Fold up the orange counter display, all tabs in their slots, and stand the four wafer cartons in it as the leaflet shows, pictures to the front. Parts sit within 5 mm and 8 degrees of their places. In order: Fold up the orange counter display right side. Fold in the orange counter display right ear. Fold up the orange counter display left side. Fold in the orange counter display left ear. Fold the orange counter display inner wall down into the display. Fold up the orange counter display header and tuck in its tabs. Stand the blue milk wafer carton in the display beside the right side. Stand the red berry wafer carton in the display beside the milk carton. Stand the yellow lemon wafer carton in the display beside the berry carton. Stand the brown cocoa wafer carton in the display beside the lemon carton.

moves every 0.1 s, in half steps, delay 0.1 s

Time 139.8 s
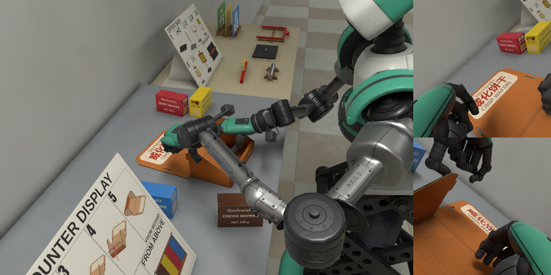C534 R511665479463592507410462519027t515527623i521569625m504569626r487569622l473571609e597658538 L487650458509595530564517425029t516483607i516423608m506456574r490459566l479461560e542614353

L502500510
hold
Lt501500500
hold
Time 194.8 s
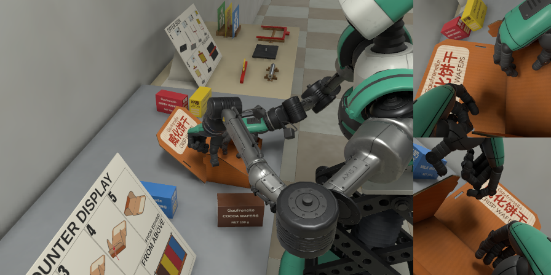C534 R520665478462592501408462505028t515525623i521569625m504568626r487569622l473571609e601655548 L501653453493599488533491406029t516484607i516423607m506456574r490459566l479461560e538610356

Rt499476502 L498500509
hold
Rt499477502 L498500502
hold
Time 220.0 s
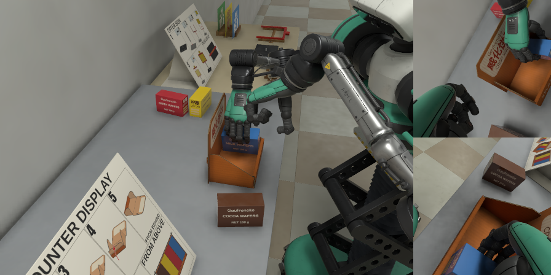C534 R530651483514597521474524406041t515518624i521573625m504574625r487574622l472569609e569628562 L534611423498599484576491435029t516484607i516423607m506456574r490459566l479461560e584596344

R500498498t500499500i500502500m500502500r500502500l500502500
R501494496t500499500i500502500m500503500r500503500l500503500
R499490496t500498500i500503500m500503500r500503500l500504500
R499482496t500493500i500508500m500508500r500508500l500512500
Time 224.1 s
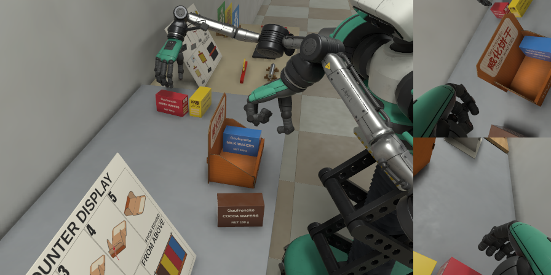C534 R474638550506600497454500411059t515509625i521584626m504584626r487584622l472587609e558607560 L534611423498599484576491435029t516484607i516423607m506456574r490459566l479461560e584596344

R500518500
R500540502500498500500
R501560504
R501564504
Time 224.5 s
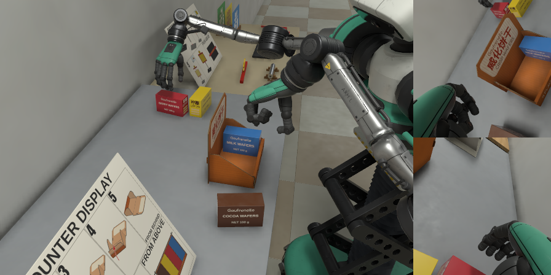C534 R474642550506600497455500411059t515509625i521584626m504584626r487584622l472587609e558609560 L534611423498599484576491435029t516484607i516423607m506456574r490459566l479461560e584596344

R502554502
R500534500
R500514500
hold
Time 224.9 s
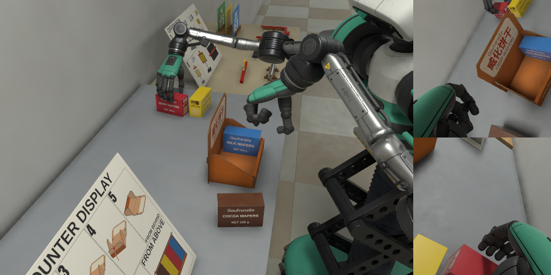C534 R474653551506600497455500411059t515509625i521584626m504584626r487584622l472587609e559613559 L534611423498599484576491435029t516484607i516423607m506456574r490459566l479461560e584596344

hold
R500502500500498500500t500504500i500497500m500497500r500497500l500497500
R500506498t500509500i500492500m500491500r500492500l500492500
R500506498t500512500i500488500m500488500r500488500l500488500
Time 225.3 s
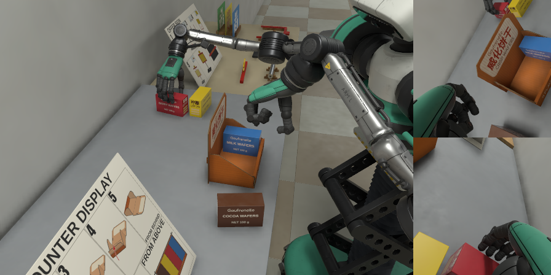C534 R474654551506600497456500410055t515512625i521582626m504582626r487582622l472584609e559613559 L534611423498599484576491435029t516484607i516423607m506456574r490459566l479461560e584596344

Rt500511500i500488500m500487500r500488500l500489500
R500502500t500498500i500498500m500499500r500495500l500495500
Rt500508498i500498499m500500499r500499500l500497500
Rt501518496i500495498m500499498r500499499
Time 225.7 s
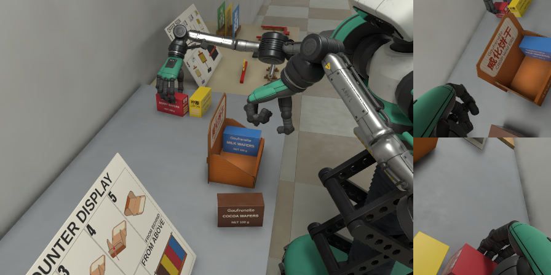C534 R474655550506600497456500410044t515515625i521574626m504574626r487572622l472573609e559613559 L534611423498599484576491435029t516484607i516423607m506456574r490459566l479461560e584596344

R500498500t501523495i500491498m500496498r501498499
R500484500t501520496m500495499
R500468500t500520496i500489498m500493499
R502448500l501498500
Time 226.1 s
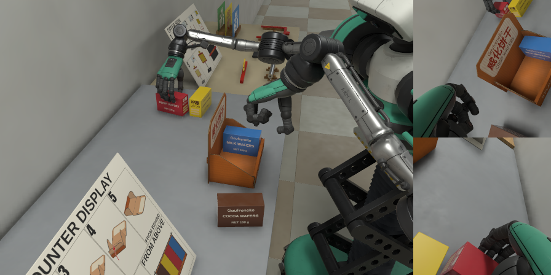C534 R474653550507600497456500410041t516519624i521574625m504574625r488573622l472572609e559613559 L534611423498599484576491435029t516484607i516423607m506456574r490459566l479461560e584596344

R502438500
R500454500
hold
hold
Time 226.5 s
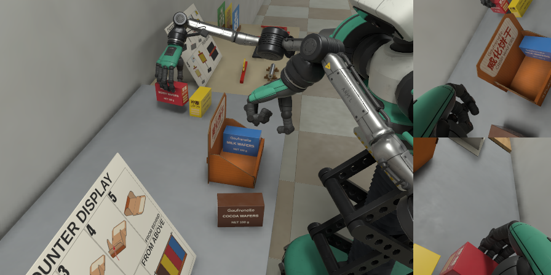C534 R474643550506600497456500410040t516518624i521574625m504574626r488573622l473571609e558609559 L534611423498599484576491435029t516484607i516423607m506456574r490459566l479461560e584596344

hold
R502480500
R502456498500502500500
R505426497500504500500
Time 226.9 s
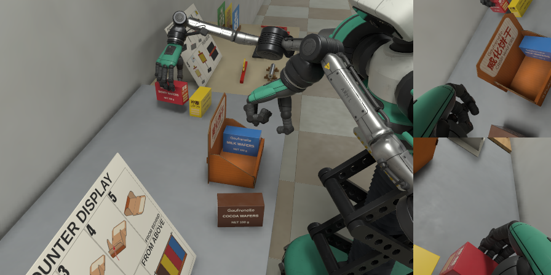C534 R474641550507600497456500410040t516518624i521574625m504574626r488573622l473571609e558609559 L534611423498599484576491435029t516484607i516423607m506456574r490459566l479461560e584596344

R509408493500506500500
R528410480500508500500e521484530
R551430464500508500500
R578460446500506500500t499520496l499499500
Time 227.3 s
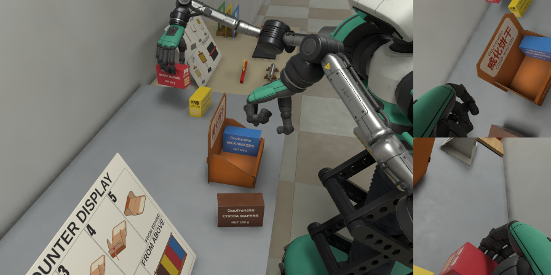C534 R477624547506600497451501413040t516518624i521574625m504574626r488573622l473571609e559604562 L534611423498599484576491435029t516484607i516423607m506456574r490459566l479461560e584596344

R596482431498506500500
R606496420498508498500
R611500417498508498500
R611500417498506498500
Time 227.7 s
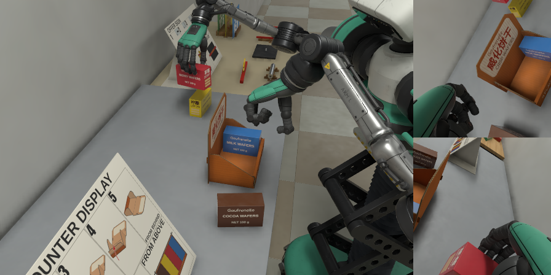C534 R496621533506600497447501415040t516518624i521574625m504574626r488573622l472570609e574609574 L534611423498599484576491435029t516484607i516423607m506456574r490459566l479461560e584596344

R611500417498506498500
R611500417498506498500
R609500418498508500500
R609500418498508500500
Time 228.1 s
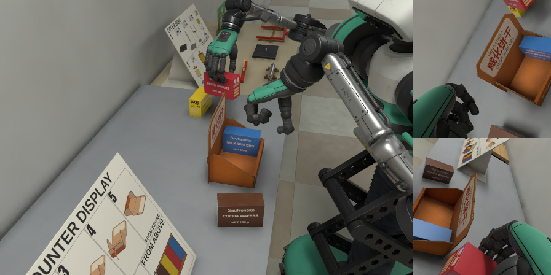C534 R519621516505600497443501418040t515518624i521574625m504574626r488573622l472570609e589605583 L534611423498599484576491435029t516484607i516423607m506456574r490459566l479461560e584596344

R607500416498506498500
R591500414498506498500e500492500
R565500409498508498500e452534484
R526500401498508498500t498520496m501494498l501499500e392574452
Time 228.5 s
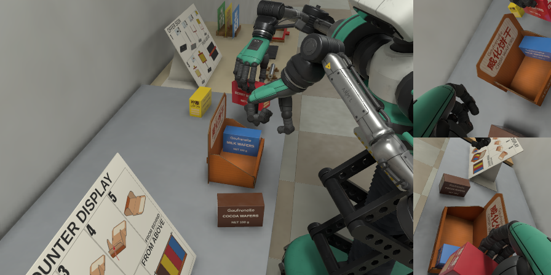C534 R539621498505600497438501421040t515518624i521574625m504574626r488573622l472570609e596598586 L534611423498599484576491435029t516484607i516423607m506456574r490459566l479461560e584596344

R491502393498506500500
R468510399498506500500
R465518415500506500500
R475524445
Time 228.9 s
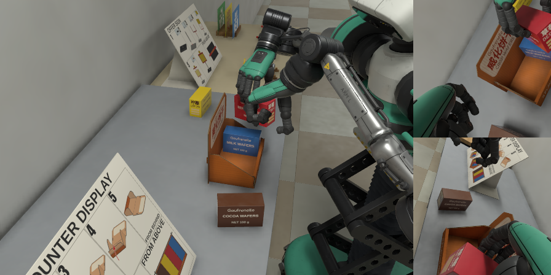C534 R536622477506600496434501425040t514518624i521573625m505574625r488574622l473570609e572612573 L534611423498599484576491435029t516484607i516423607m506456574r490459566l479461560e584596344

R486524471500502502500
R495516491498502502500t500521495
hold
hold
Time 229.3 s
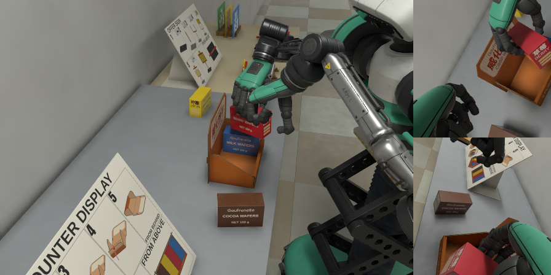C534 R534626471506600495433500426040t514518624i521573625m505574625r488574622l473570609e566616566 L534611423498599484576491435029t516484607i516423607m506456574r490459566l479461560e584596344

R500498500
hold
R496500499502494500500
R492502499504486499500t501520496r499497499
R488504496507476497500
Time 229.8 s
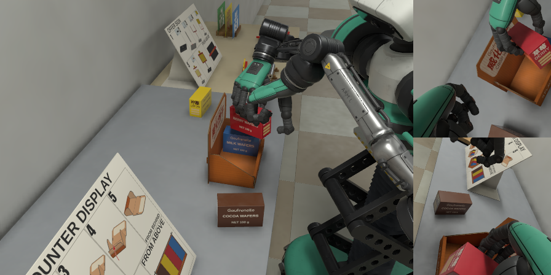C534 R533626471505600496434500425040t514518624i521573625m505574625r488574622l473570609e566616566 L534611423498599484576491435029t516484607i516423607m506456574r490459566l479461560e584596344

R487504496509468497500
R485506495509464497500
R485506495509464497500
R483508495509466497500
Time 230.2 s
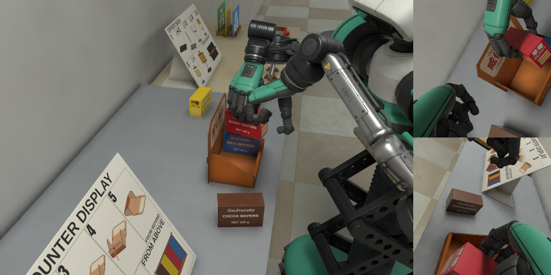C534 R531628471508600503451506413040t515518624i521573625m505574625r487573621l473570609e562616562 L534611423498599484576491435029t516484607i516423607m506456574r490459566l479461560e584596344

R485512495511468498500
R485536495513476496500
R487560496515484496500
R493580495515492496500
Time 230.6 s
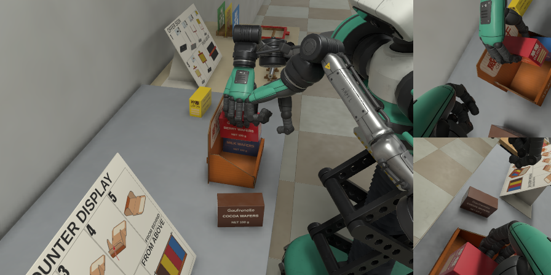C534 R527632470509599512472514405040t515518624i521573625m505574625r487573621l473570609e558617557 L534611423498599484576491435029t516484607i516423607m506456574r490459566l479461560e584596344

R501584496515498496500
R504568503511500498500
R507544507506500499500
R507522509
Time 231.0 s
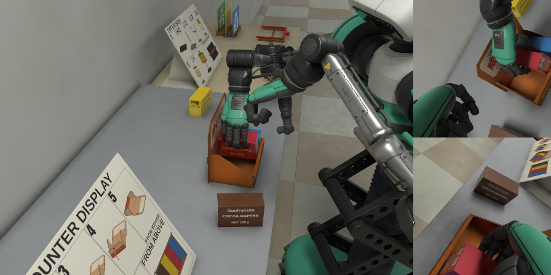C534 R527648470512597522476525406040t515518624i521573625m505574625r487573621l473570609e559622554 L534611423498599484576491435029t516484607i516423607m506456574r490459566l479461560e584596344

R505510507r501498500l499499500
hold
R500500500
R500500500
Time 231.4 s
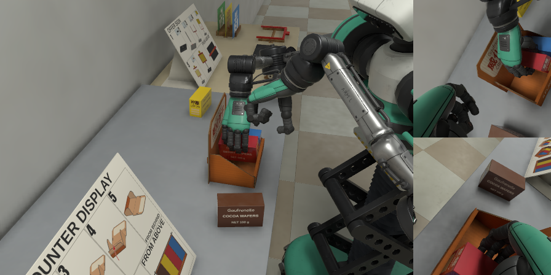C534 R528651472512597523476526406040t515518624i521573625m505574625r487574622l472570609e560623556 L534611423498599484576491435029t516484607i516423607m506456574r490459566l479461560e584596344

hold
Rt500516497i499492499m500495499l500501500
Rt500505500i500497500m500498500r500499500l500501500
R500498498t500499500i500501500m500501500r500501500
Rt500499500m500501500r500501500l500501500
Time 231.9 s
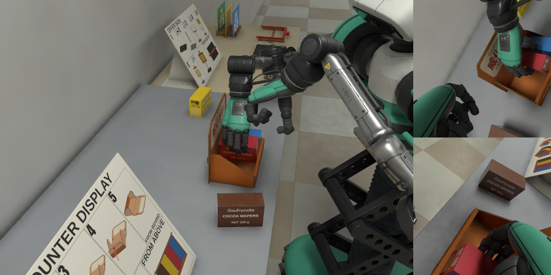C534 R528652472512597523476526406041t515518624i521574625m504574626r488574622l472570609e560623556 L534611423498599484576491435029t516484607i516423607m506456574r490459566l479461560e584596344

R500496498t500499500i500502500m500502500r500502500l500502500
R499494496t500498500i500502500m500502500r500503500l500503500
R499490496t500495500i500505500m500506500r500507500l500507500
R501482496t500493500i500507500m500508500r500508500l500513500
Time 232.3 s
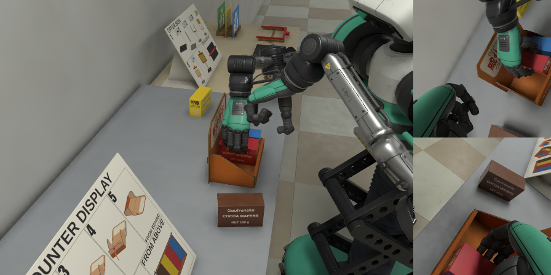C534 R527651471512597523476526406046t515515625i521576625m504576626r487576622l472572609e560623555 L534611423498599484576491435029t516484607i516423607m506456574r490459566l479461560e584596344

R502470498t500496500i500506500m500506499l501510500
R509454497l501506500
R513446496l500503500e487476496
R511462496
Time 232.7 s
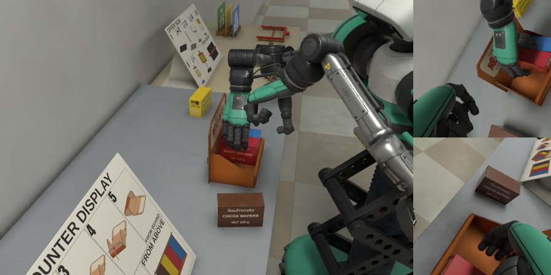C534 R528645470512597523476526406059t515509625i521583625m504584625r487584622l473585610e558621554 L534611423498599484576491435029t516484607i516423607m506456574r490459566l479461560e584596344

hold
hold
hold
R500480500500506500500
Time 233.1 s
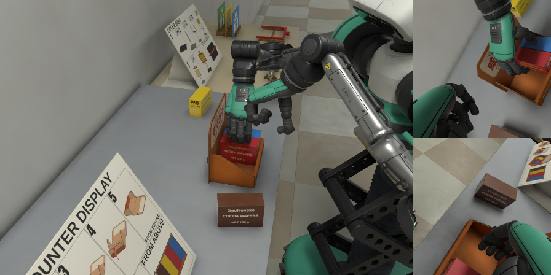C534 R529640470512597523476526406060t515509625i521584625m504584625r487584622l473587610e557619554 L534611423498599484576491435029t516484607i516423607m506456574r490459566l479461560e584596344

R500454500498514502500
R500420500497524504500
R501396504497534506500
R496386513497540506500
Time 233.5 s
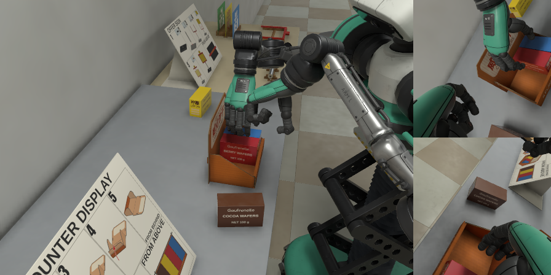C534 R529632470513597521467524409060t515509625i521584625m504584625r487584622l473587610e555615553 L534611423498599484576491435029t516484607i516423607m506456574r490459566l479461560e584596344

R489396529497542506500
R475424557497544506500
R462454585497544506500
R452480610497544506500
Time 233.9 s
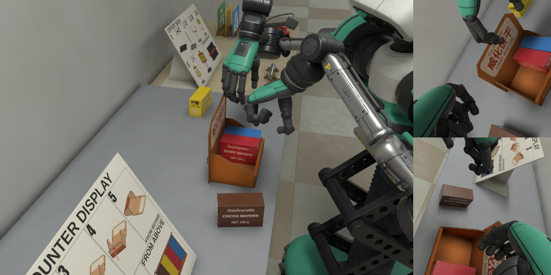C534 R527611476513598515440520423060t515509625i521584625m504584625r487584622l473587610e554606555 L534611423498599484576491435029t516484607i516423607m506456574r490459566l479461560e584596344

R447494623497544508500
R445498627497544508500e571490574
R445498625497544508500
R445498625497544506500
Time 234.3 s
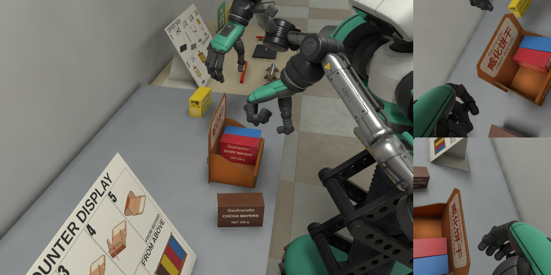C534 R516608500512599507418514445060t515509625i521584625m504584625r487584622l473587610e566604570 L534611423498599484576491435029t516484607i516423607m506456574r490459566l479461560e584596344

R445500627497544506500
R443500626497544508500
R445502625497544508500
R448510617497544508500
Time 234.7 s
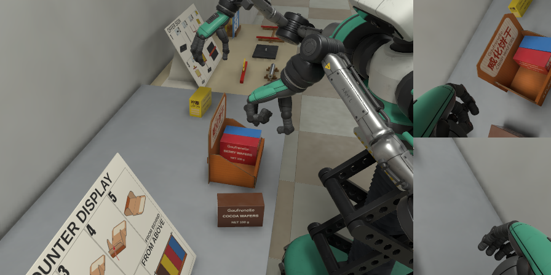C534 R504608526509600501404509474060t515509625i521584625m504584625r487584622l473587610e579602579 L534611423498599484576491435029t516484607i516423607m506456574r490459566l479461560e584596344

R455524604497544508500
R468554574497544508500
R480584545497544506500
R491606521497542506500
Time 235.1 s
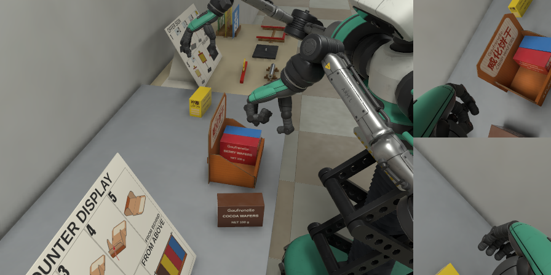C534 R495614548504600496400504506060t515509625i521584625m504584625r487584622l473587610e587601583 L534611423498599484576491435029t516484607i516423607m506456574r490459566l479461560e584596344

R497612506499538506500
R502590498499528506500
R502560498497520504500
R500530500
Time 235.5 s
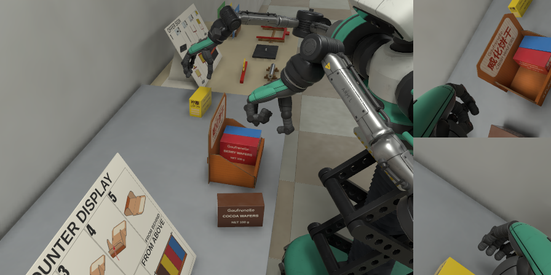C534 R494635551499600494405501531060t515509625i521584625m504584625r487584622l473587610e593601585 L534611423498599484576491435029t516484607i516423607m506456574r490459566l479461560e584596344

hold
R500500498
hold
hold
